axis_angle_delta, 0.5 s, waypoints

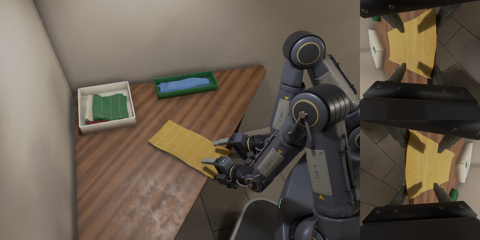R 438 -53 20, 72 11 -68, 67 10 73, 72. L 443 52 21, 71 -14 -69, -67 13 -73, 73. Base. Camera 351 518 889, 28 -56 -78, -87 -49 4

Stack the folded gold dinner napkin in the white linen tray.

right position: -0.1 0.0 0.7; rotation: -0.68 -0.74 0.02 0.1
left position: -0.1 0.0 0.7; rotation: -0.38 -0.92 -0.05 0.1
